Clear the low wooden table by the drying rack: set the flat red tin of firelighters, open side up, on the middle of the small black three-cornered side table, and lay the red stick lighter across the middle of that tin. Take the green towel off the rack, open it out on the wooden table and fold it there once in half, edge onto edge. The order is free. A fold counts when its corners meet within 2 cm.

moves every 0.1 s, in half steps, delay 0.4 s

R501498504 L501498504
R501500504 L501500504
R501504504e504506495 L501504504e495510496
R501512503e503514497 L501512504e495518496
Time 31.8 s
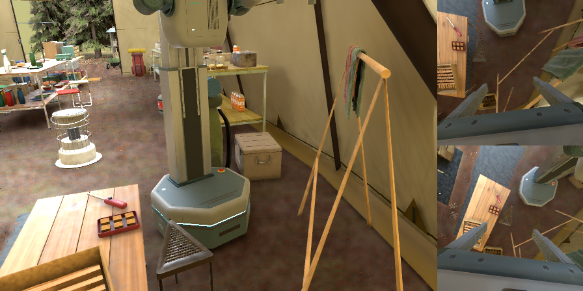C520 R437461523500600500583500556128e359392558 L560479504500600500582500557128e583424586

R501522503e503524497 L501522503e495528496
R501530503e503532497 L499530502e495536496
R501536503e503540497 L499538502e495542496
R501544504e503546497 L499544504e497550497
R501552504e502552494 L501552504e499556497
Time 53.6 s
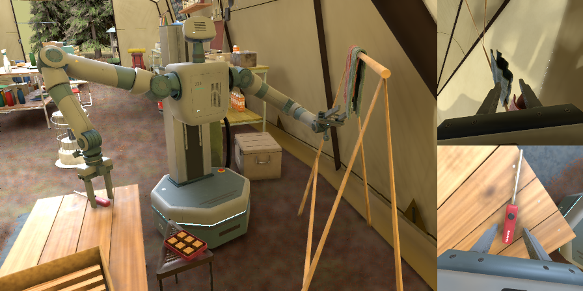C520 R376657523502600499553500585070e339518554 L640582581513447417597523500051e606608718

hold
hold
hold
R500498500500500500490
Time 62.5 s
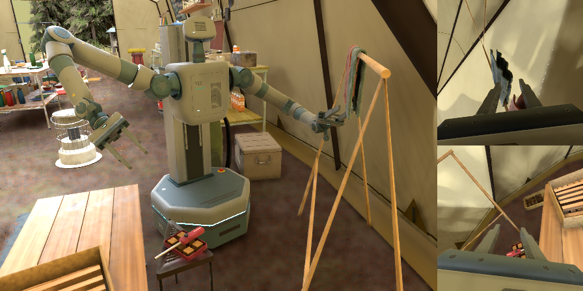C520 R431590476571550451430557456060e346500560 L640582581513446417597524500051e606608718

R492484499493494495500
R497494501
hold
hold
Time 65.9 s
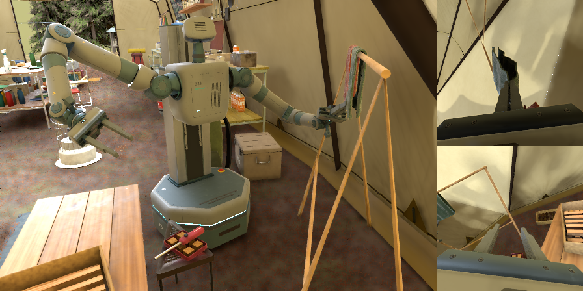C520 R423579474584534458446552434060e346499562 L637573570513447416597524500003e604618708

L470470502518514527500e494500511
L465466503521516531500e496502505
L461464503522518533500e499504497
L460462505524518534500e504502489
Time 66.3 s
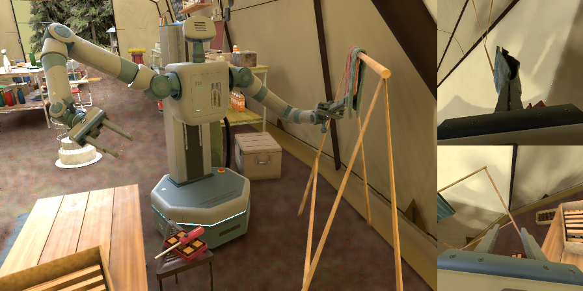C520 R423579474584534458446552434060e346499562 L634570570514453413595533498003e604618709

L458462504524520534500e514494484
L458462504524520534500e522486478
L458462504523518536500e531474477
L458462504523518536500e540458482
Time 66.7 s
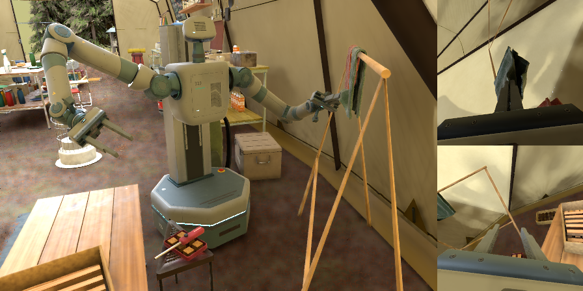C520 R423579474584534458446552434060e346499562 L628564570513468406586551494003e603619710

L458462504523518536500
L456462504524520534500
L458460506526518535500
L456460506525518536500
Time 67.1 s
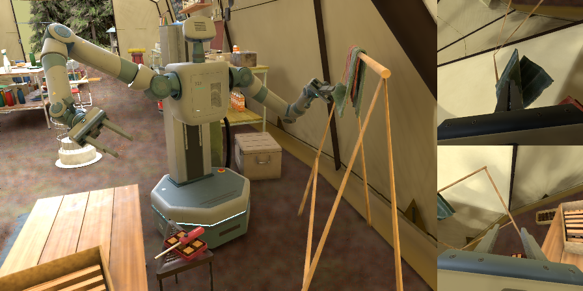C520 R423579474584534458446552434060e346499562 L621558571507484402572569494003e606618707

L455460507525518536500
L454460505523518536500
L451460500523514536500
L448458492525510538500
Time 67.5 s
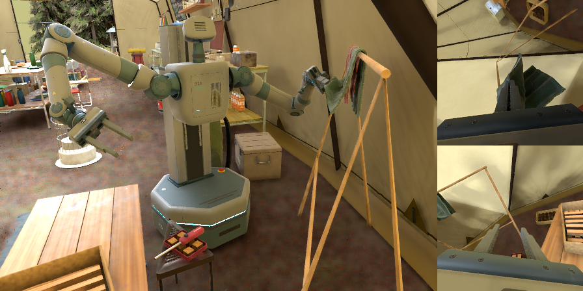C520 R423579474584534458446552434060e346499562 L614551571498500400555583498003e614606705

L445460487525504538500e538446429
L442460479525496536500e537472390
L439464470524490534500e533488353
L437464461524484534500e530468343
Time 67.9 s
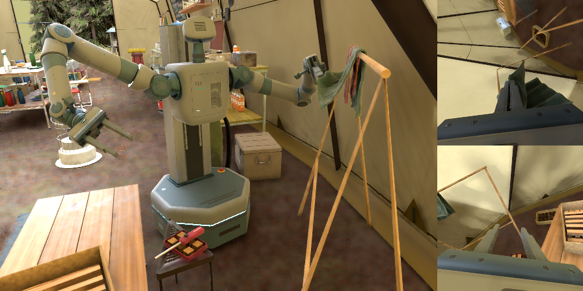C520 R423579474584534458446552434060e346499562 L605544571487513402535593507003e622591703

L435468456525480532500e525440345
L434468451525476530500e518422345
L434468451524474529500
L434468451524472528500
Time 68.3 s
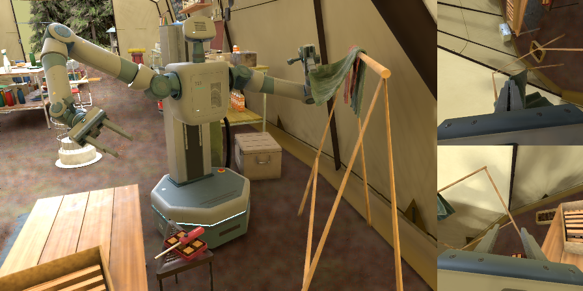C520 R423579474584534458446552434060e346499562 L595538567485525404513596523003e629584687

L434470451524472528500
L433472451526472528500
L433472451525472530500e463394375
L430472452524472529500e464384405
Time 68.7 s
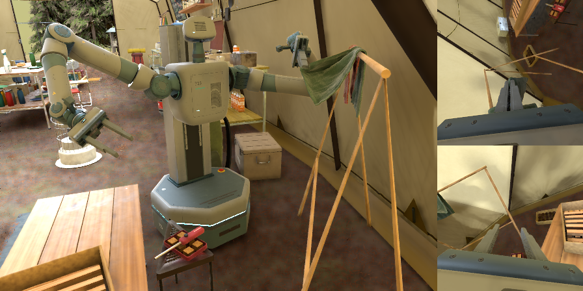C520 R423579474584534458446552434060e346499562 L583533558493537408491592538003e633572659

L430474452519472530500e461378431
L430476452517472529500e456386438
L431480450515472531500e451400440
L429484449511472529500e447412441
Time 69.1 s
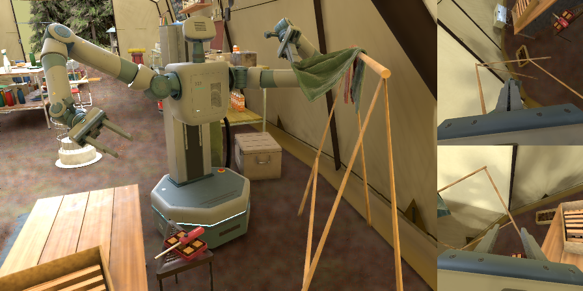C520 R423579474584534458446552434060e346499562 L571528548500551414468581549003e628554633

L427486449507470528500e445416447
L427490449505470527500e441422450
L429492449501468528500e439440445
L431494450499468527500
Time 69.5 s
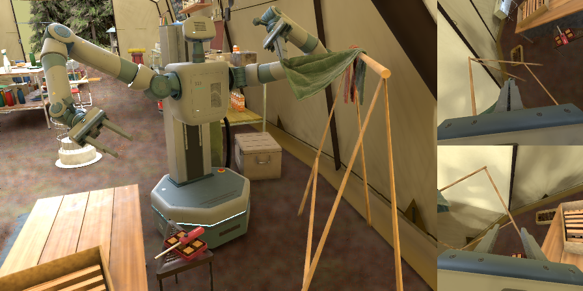C520 R423579474584534458446552434060e346498562 L559524539505561421446568549003e621533621

L433496451496470524500e436462441
L433498451494470523500e436454452
L434498451493470521500e434458453
L434500453492470523500
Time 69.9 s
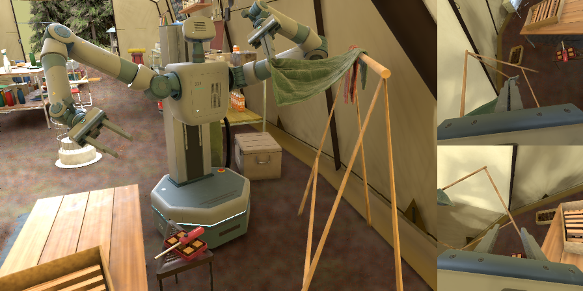C520 R423579474584534458446552434060e346499562 L546523529510565425427556539003e610519611

L434502451492470523500
L436502452492470523500e425468454
L436500454493468521500e422460462
L436498454493468521500e418466461
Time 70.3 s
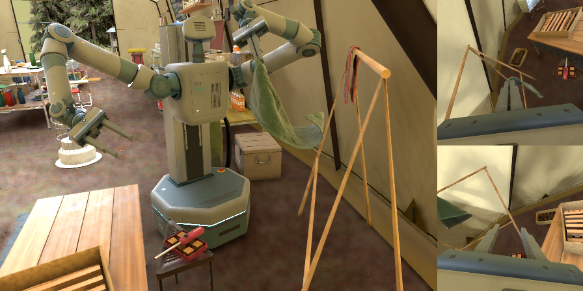C520 R423579474584534458446552434060e346498562 L534523520515565425414546523003e598511602

L434500453493470521500
L434502451493470521500
L436502454493470521500
L435502456493470521500e408482467
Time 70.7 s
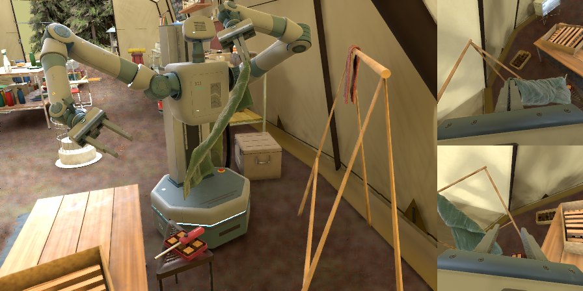C520 R423579474584534458446552434060e346498562 L524524512520564426407536506003e585505593

L435502456492470523500e407476476
L435500456493470521500e404482477
L439500457493472521500e407484480
L444502461493474519500e412482486
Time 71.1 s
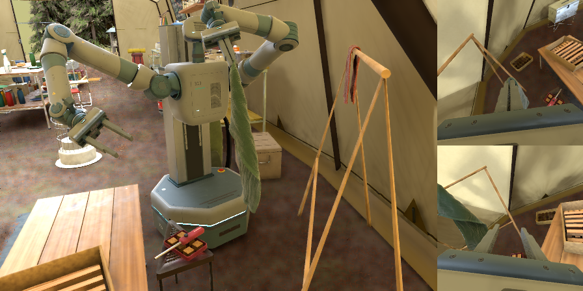C520 R423579474584534458446552434060e346498562 L512524503526565428404524487003e570503585

L452500466492478516500e421486489
L462500476493482513500
L472498482497486509500
L484498490498492506500
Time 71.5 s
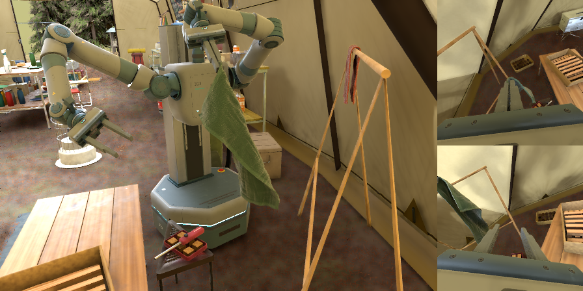C520 R423579474584534458446552434060e346498562 L499525494531566431406509466003e553499581

hold
hold
hold
hold
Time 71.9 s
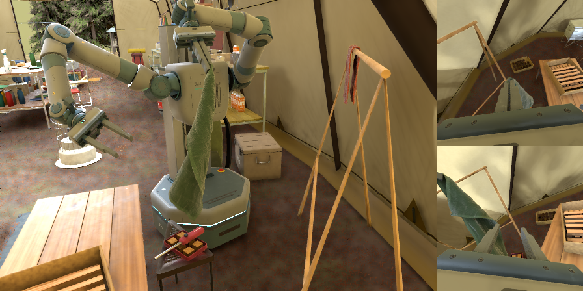C520 R423579474584534458446552434060e346498562 L492526489534567433410501456003e541498579

hold
hold
hold
hold
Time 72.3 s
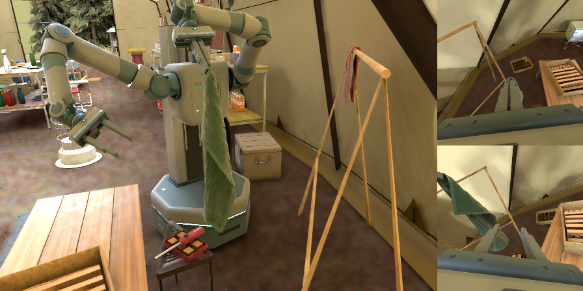C520 R423579474584534458446552434060e346498562 L492525489533567433410501456003e540498579

hold
R509492505494498498500
R518488510486494497500
R528482518479492495500e477532505
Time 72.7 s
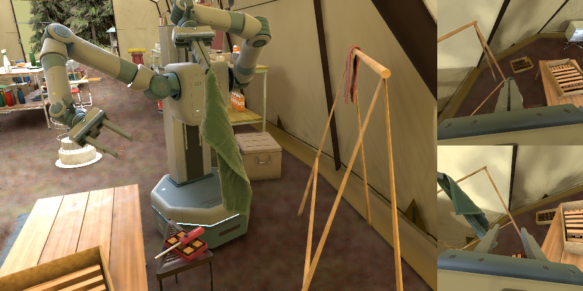C520 R423579474584534458446552434060e346498562 L492525489534567433410501456003e540498579

R534480523473488493500
R539476527469486491500
R543476528467484491500
R544474530467484491500
